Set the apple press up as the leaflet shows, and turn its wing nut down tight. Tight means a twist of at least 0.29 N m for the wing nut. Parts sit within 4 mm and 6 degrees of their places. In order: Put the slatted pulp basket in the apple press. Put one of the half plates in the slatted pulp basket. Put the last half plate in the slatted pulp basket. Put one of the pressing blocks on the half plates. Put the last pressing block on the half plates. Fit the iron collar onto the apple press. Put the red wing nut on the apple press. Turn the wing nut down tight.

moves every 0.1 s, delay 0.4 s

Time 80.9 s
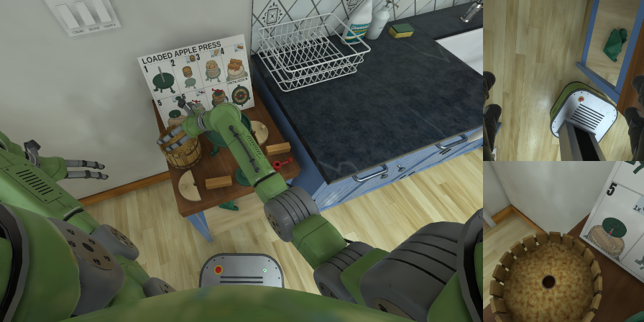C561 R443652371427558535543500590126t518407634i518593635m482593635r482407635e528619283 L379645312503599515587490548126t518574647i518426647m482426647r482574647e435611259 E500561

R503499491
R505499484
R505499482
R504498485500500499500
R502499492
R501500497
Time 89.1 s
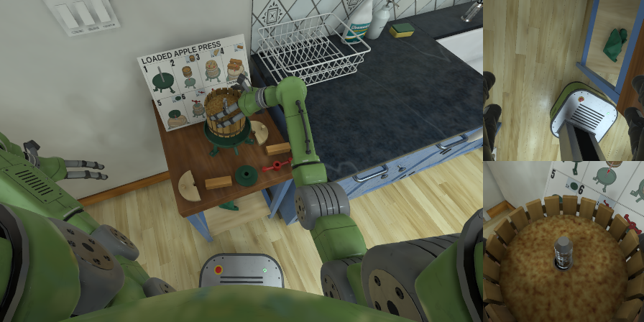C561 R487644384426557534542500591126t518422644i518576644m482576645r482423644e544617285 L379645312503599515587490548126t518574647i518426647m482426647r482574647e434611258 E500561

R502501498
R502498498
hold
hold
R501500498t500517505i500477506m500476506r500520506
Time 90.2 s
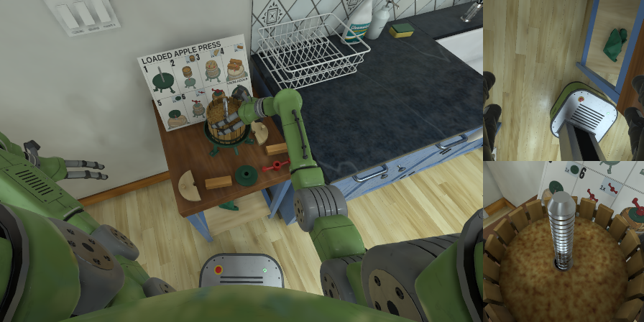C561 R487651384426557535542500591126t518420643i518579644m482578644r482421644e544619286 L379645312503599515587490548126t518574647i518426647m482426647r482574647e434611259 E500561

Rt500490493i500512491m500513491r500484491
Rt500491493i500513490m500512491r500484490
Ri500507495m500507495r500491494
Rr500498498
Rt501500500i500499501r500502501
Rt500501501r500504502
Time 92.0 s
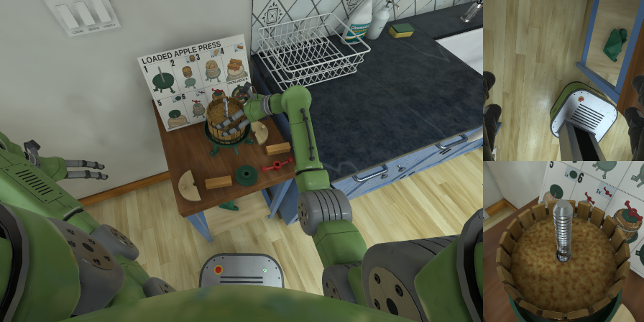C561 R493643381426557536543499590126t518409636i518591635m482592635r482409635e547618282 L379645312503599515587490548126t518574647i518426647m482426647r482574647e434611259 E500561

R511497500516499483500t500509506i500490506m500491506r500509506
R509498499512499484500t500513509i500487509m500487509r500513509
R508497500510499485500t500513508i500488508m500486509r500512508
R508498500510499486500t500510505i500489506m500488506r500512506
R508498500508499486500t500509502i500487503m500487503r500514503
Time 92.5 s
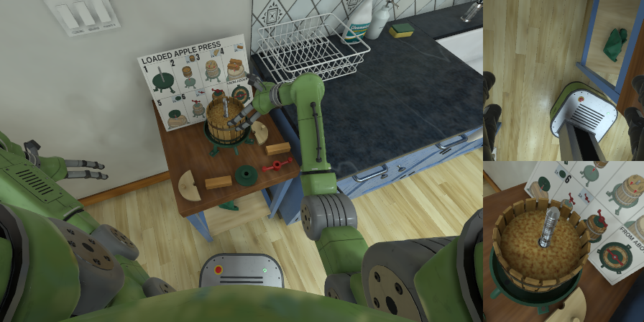C561 R502634382439563548532464588126t518410637i518590637m482591636r482410637e546618278 L379645312503599514587490548126t518574647i518426647m482426647r482574647e434611259 E500561

R509498500507499485500t500507501i500487502m500488502r500513502
R508497500507498484500i500489500m500489500r500511500
R508498499506498484500t500503500i500488500m500488500r500512500
R508497499505498483500t500504500i500489500m500488500r500511500
R508497500504498483500t500509500i500488500m500488500r500512500
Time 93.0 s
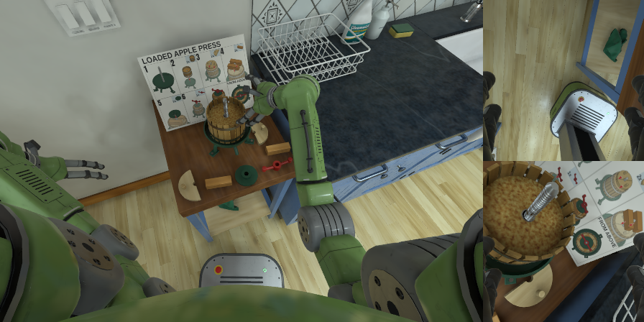C561 R506633383456568559517442580126t518429646i518570647m482570646r482430647e545619276 L379645312503599515587490548126t518574647i518426647m482426647r482574647e434611259 E500561

R507497500503498484500t500511500i500488500m500488500r500512500
R508497501502497483500t500510500i500489500m500488500r500512500
R508497501501497483500t500509500i500488500m500488500r500512500
R507497500500497483500t500509500i500488500m500488500r500512500
R507498500498496483500t500510500i500488500m500488500r500512500
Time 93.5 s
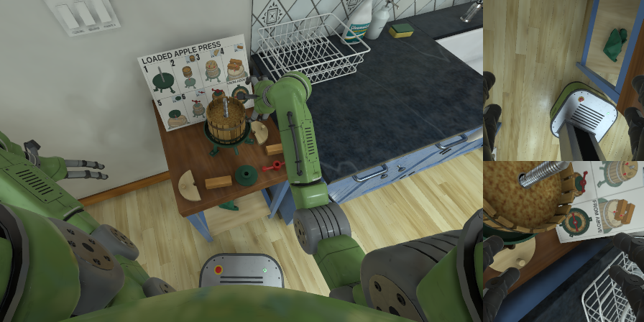C561 R511632384476573564493433574098t518438647i518552647m482552647r482448647e542619276 L379645312503599515587490548126t518574647i518426647m482426647r482574647e434611259 E500561

R508498501497496484500t500510500i500488500m500488500r500512500
R508500502496496485500t500510500i500488500m500488500r500512500
R507502502495495485500t500510500i500488500m500489500r500511500
R507505503493495485500t500512500i500494500m500495500r500505500
R507509504492495487500t500512500i500495500m500495500r500504500
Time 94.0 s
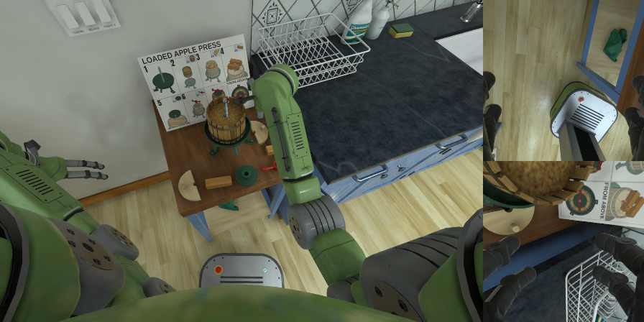C561 R515632385496578563467439573065t518454647i518535647m482535647r482466647e539616280 L379645312503599515587490548126t518574647i518426647m482426647r482574647e434611259 E500561

R507514506490494490500t500513500i500498500
R507519508488494491500t500503499i500493499m500493499r500507499
R507523508487494493500t500511496i500482494m500482494r500519494
R507525508487494495500t500503499i500498499m500498499r500502499
R507526509488494497500t500510498i500492497m500492497r500508497
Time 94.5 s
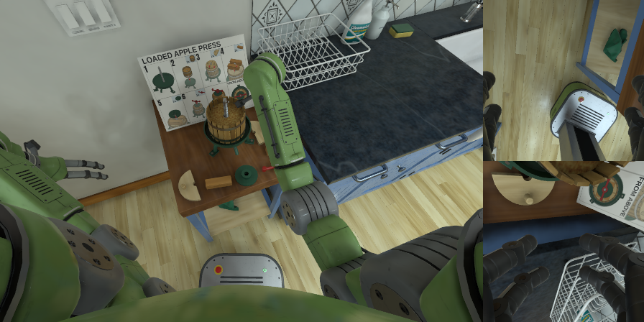C561 R519635387511584553446460575036t518471647i518523647m482523647r482477647e535612287 L379645312503599515587490548126t518574647i518426647m482426647r482574647e434611259 E500561

R506527509488494499500t500498502i500510503m500510503r500490503
R506527508488494500500
R506526508489494501500
R506524508491494502500r500496501
R506522507492494502500
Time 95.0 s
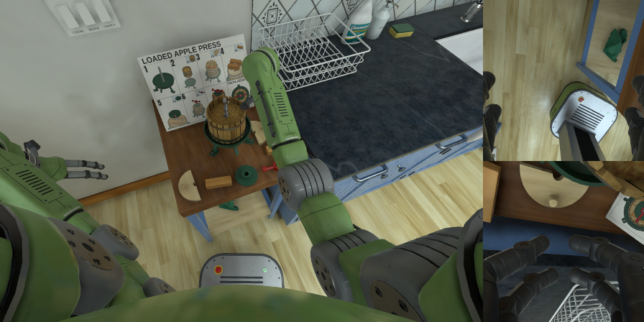C561 R523649391516593533434485574014t518482645i518512644m482512644r482488644e534606300 L379645312503599515587490548126t518574647i518426647m482426647r482574647e434611259 E500561

R504519505493495503500
R504515504495497503500
R504512503496497502500
R503509502497497502500
R502505501
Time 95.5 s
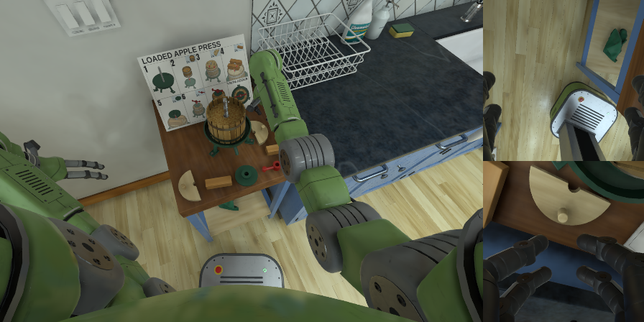C561 R525664395512598515427498568027t518478647i518521647m482521646r482479647e535599311 L379645312503599515587490548126t518574647i518426647m482426647r482574647e434611259 E500561

hold
R501499498500500500500
hold
hold
R501509500
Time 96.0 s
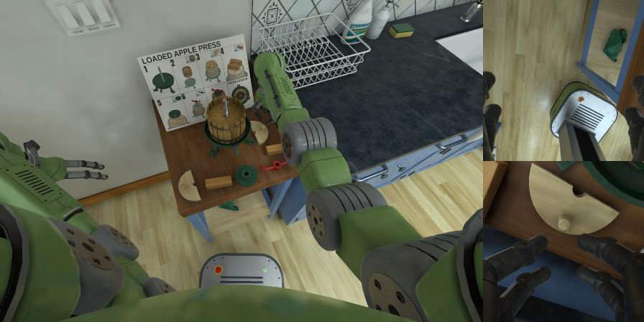C561 R526669397508599509424500565027t518478647i518521647m482521646r482479647e536597316 L379645312503599515587490548126t518574647i518426647m482426647r482574647e434611259 E500561

R500518500
R501520500
R501519500
R501516499
R501514498
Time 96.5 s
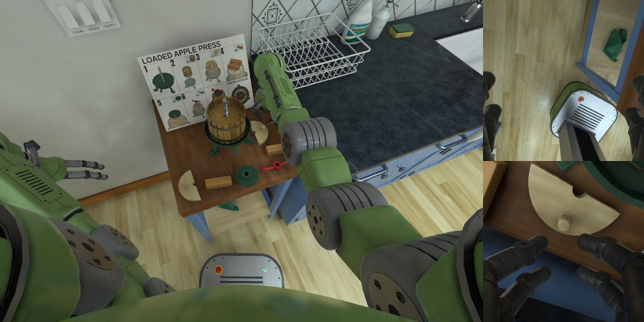C561 R526672397508599509424500565027t518478647i518521647m482521646r482479647e536597317 L379645312503599515587490548126t518574647i518426647m482426647r482574647e434611259 E500561

R501508498
hold
hold
Rt500503500i500497500m500498500r500503500
Rt500505500i500495500m500495500r500505500
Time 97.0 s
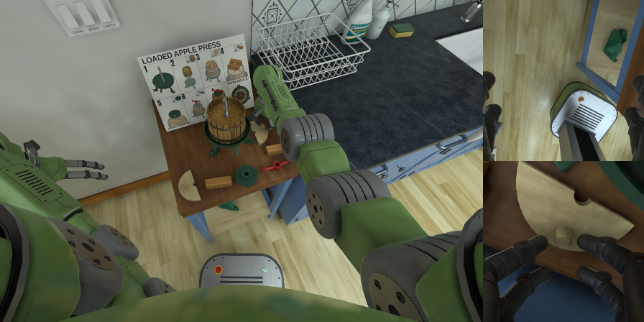C561 R526682397508599509424500565027t518478647i518521647m482521646r482479647e535597319 L379645312503599515587490548126t518574647i518426647m482426647r482574647e434611259 E500561

Rt500505500r500505500
Rt500505500i500495500m500495500r500505500
Rt500505500i500495500m500495500r500505500
Rt500505500i500495500m500495500r500505500
Rt500500499i500499500m500495500r500505500
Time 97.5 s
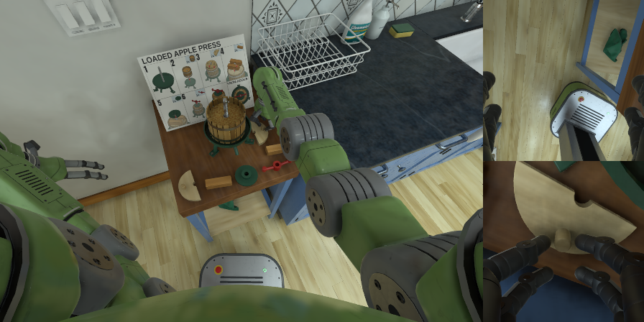C561 R526682398508599509424500565019t518483647i518517647m482518646r482483647e535597319 L379645312503599515587490548126t518574647i518426647m482426647r482574647e434611259 E500561

Rt500499500m500495500r500505500
Rm500495500r500505500
Rm500495500r500506500
Rm500495500
Rt500507498i500491497m500493497r500508497
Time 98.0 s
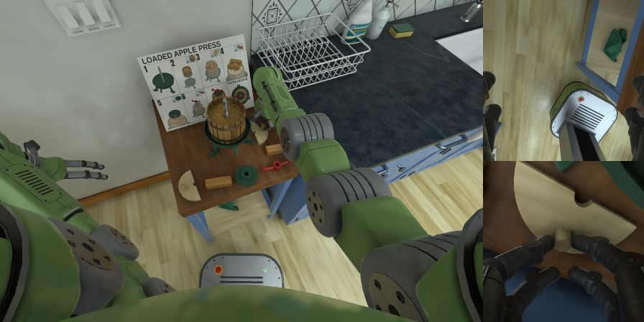C561 R526682398508599509424500565014t518485647i518515647m482511647r482490647e535597319 L379645312503599515587490548126t518574647i518426647m482426647r482574647e434611259 E500561

Rt500517492i500476489m500479488r500521487
Rt500526486i500464478m500467477r500533476
Rt500527485i500462476m500466475r500535474
Ri500462475m500465475
Ri500462476
Rm500466476
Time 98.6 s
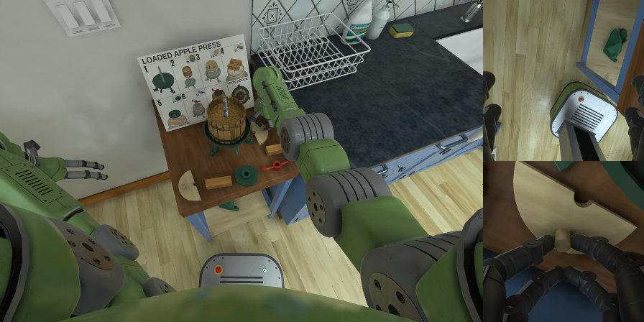C561 R526682398508599509424500565010t518487646i518513646m482506646r482495646e535597319 L379645312503599515587490548126t518574647i518426647m482426647r482574647e434611259 E500561

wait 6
R500496497503500498500
R499493495506500496500
R498492493507500494500
R496490493509500492500
R496490493510500491500
R496490493509500492500
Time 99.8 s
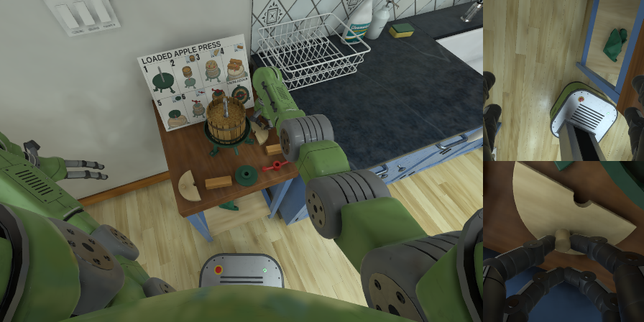C561 R526681397510599512424500565009t518487646i518512646m482505645r482496645e535601314 L379645312503599514587490548126t518574647i518426647m482426647r482574647e434611258 E500561

R498482496
R501473498
R503462498500500500500
R503455497
R503449498
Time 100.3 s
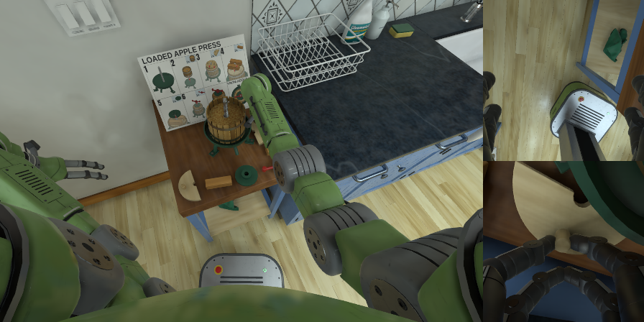C561 R524675395523593527424500565009t518487646i518512646m482505645r482496645e532610304 L379645312503599515587490548126t518574647i518426647m482426647r482574647e434611259 E500561

R503448497
R499447498
R492450498
R478457499
R466465499500501499500
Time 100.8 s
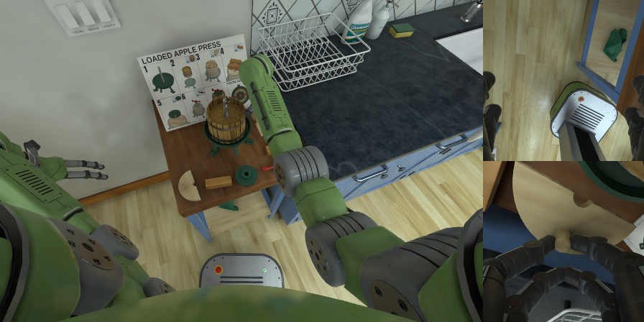C561 R525653394523593528424499564009t518487646i518512646m482505645r482496645e532603303 L379645312503599515587490548126t518574647i518426647m482426647r482574647e434611259 E500561

R459474499
R458483498
R468497494
R480507491500500501500
R492508493
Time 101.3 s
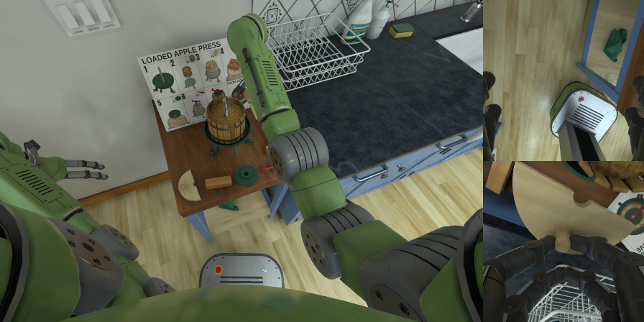C561 R513630394524593528424500565009t518487646i518512646m482505645r482496645e524589307 L379645312503599515587490548126t518574647i518426647m482426647r482574647e434611259 E500561

hold
hold
hold
hold
hold
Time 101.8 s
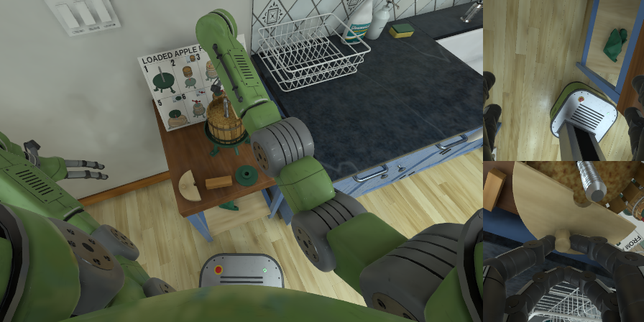C561 R501630392524593528424500565009t518487646i518512646m482505645r482496645e520588306 L380645312503599515587490548126t518574647i518426647m482426647r482574647e435611259 E500561

R496499496
R492500493500501500500
R493503494
R496506496499501500500
R498510497
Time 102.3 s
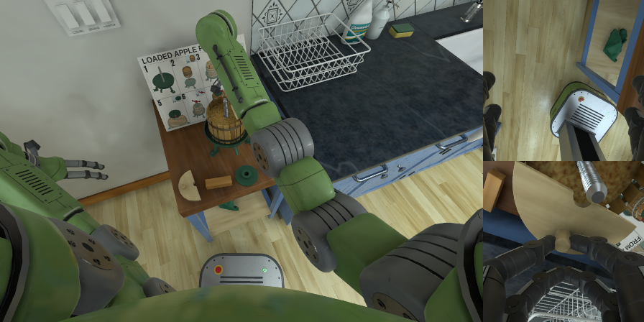C561 R501630392524593528424500565009t518487646i518512646m482505645r482496645e519588306 L379645312503599515587490548126t518574647i518426647m482426647r482574647e435611259 E500561

R500512498
R501512499
R501511499500500501500
R502509500498500503500
R504507501495500505500
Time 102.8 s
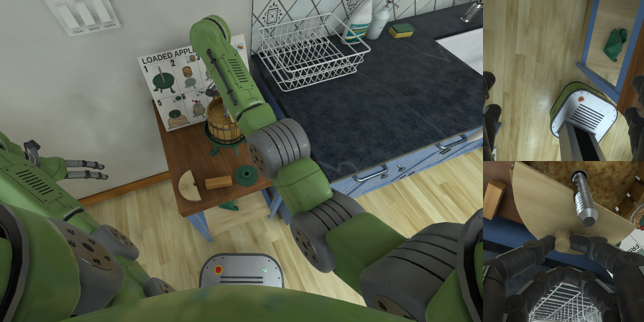C561 R497634390525593527425501567009t518487646i518512646m482505645r482496645e518589306 L379645312503599515587490548126t518574647i518426647m482426647r482574647e435611259 E500561

R505505502493500507500
R505506502492500508500
R504506502492500508500
R504506502492500507500
R504505502493500507500
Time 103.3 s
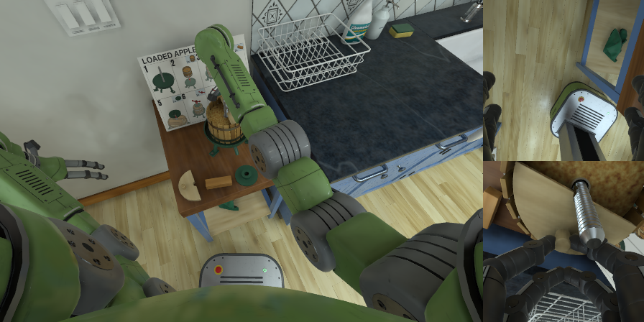C561 R498640391520596522425501567009t518487646i518512646m482505645r482496645e520588309 L379645312503599515587490548126t518574647i518426647m482426647r482574647e435611259 E500561

R504504501494500507500
R503502500496500504500
R502500499
hold
hold
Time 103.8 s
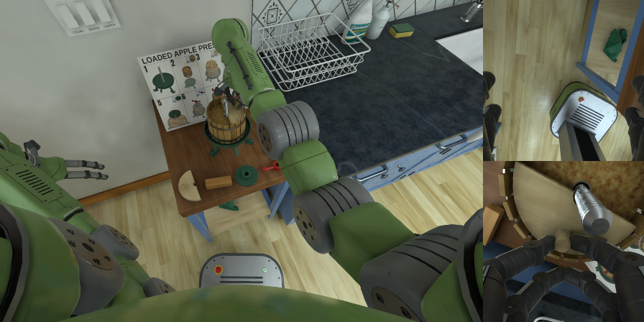C561 R499644392507599507425500567009t518487646i518512646m482505645r482496645e523583315 L379645312503599515587490548126t518574647i518426647m482426647r482574647e435611259 E500561

Rt500520490i500470483m500473483r500527483
Rt500507497i500489495m500490495r500510495
Rt500499500i500501500m500501500r500499500
Rt500499500i500501500m500501500r500499500
Rt500499500i500501500m500501500r500499500
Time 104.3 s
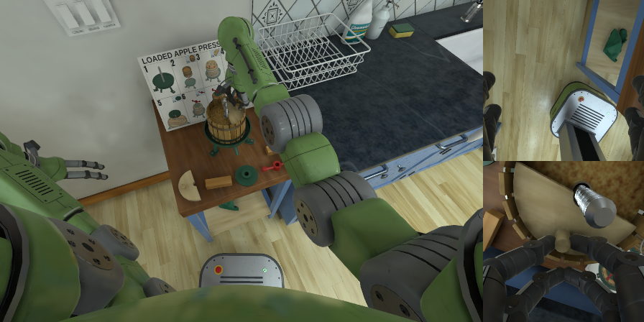C561 R499644392505600505425500567009t518487646i518512646m482505645r482496645e524582316 L379645312503599515587490548126t518574647i518426647m482426647r482574647e435611259 E500561

Rt500498500i500502500m500501500r500499500
Rt500495500i500505500m500506500r500494500
Rt500495500m500510500r500490500
Rt500497500i500503500r500490500
Rt500501500
Rm500503501
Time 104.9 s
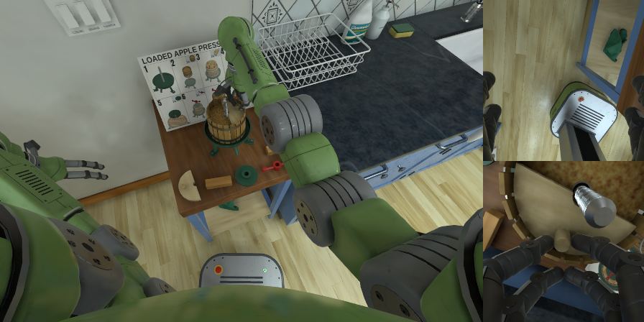C561 R499644392505600505425500567018t518483647i518516647m482509646r482492646e524582316 L379645312503599515587490548126t518574647i518426647m482426647r482574647e435611259 E500561

hold
hold
R502488497499500501500
R504476494498502503500
R511472483498506508500e514505489 Le499499501
R516477469498509512500t500497500i500502500m500503500r500497500e522518475
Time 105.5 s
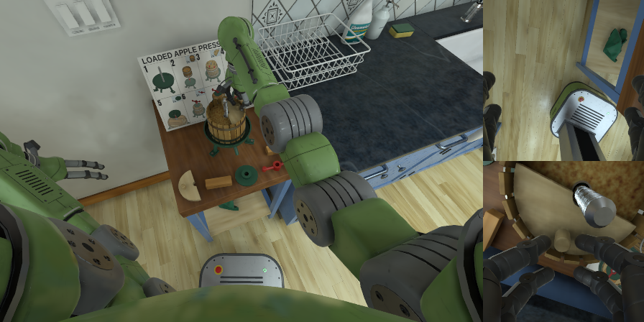C561 R499644392505600505425500567022t518481646i518519647m482518647r482482646e524582316 L379645312503599515587490548126t518574647i518426647m482426647r482574647e435611259 E500561

R509486459501508512500e520525463
R496495455505506510500i500502500e513527455
R484505453505504507500
R474511456505503505500
R469517460504504505500
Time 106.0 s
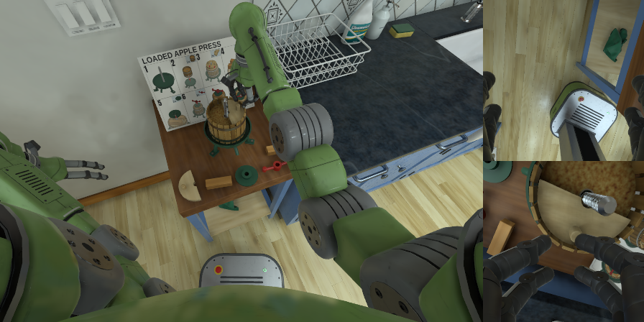C561 R503634383492600504433492573024t518480647i518520647m482519647r482481646e532588305 L380646312504599514587490548126t518574647i518426647m482426647r482574647e435611258 E500561

R468520463502506506500
R468521466500508507500
R467522468498510509500
R466524470496511512500
R465524472494512513500
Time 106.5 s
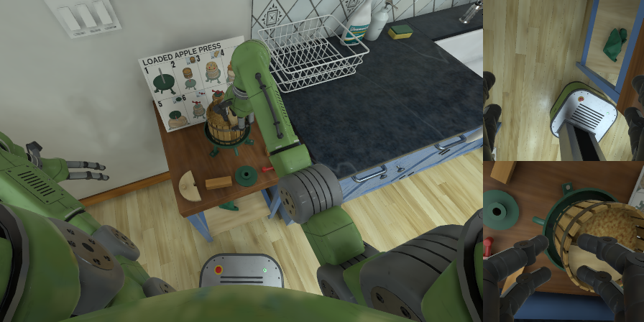C561 R491639361480597516441475577027t518479647i518521647m482521647r482479646e533603282 L379647312504599515587490548126t518574647i518426647m482426647r482574647e435611259 E500561

R465524472491512513500
R465524472489511513500
R465525473488511512500
R466525473486511511500
R468523475486510510500
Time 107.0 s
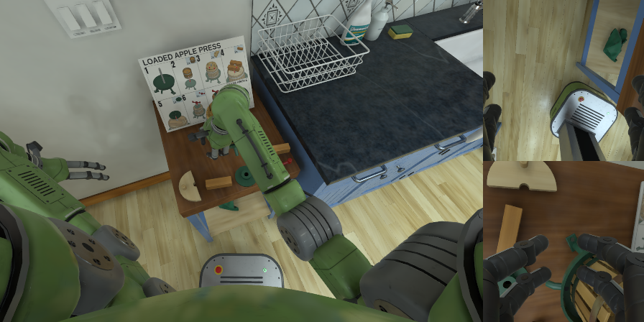C561 R471652345466593515464472589027t518479647i518521647m482521647r482479646e533610271 L379647312503599515587490548126t518574647i518426647m482426647r482574647e434611259 E500561

R471520478486508509500
R478516482488506507500
R485511488492504504500
R493506493496502502500
R498501497
